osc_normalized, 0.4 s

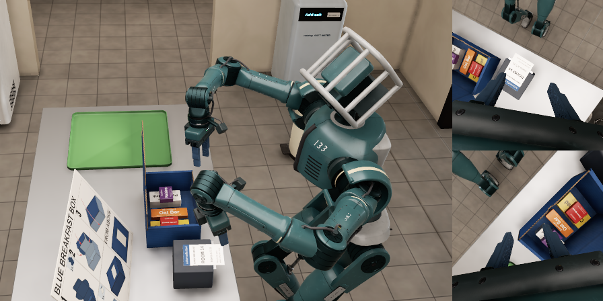R 446 -67 1033, -7 13 -99, 55 83 7, 52. L 453 290 1094, -22 -25 -94, -25 95 -20, 73. Base. Camera 671 1283 2171, -17 -76 -63, -98 16 7

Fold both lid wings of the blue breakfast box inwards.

[0.249, -0.375, 0.194, 0.146, 0.114, -0.459, 0.22, 0.260, -0.195, 0.041, -0.032, 0.152, 0.612, 0.06, 0.000, 0.000, 0.000]
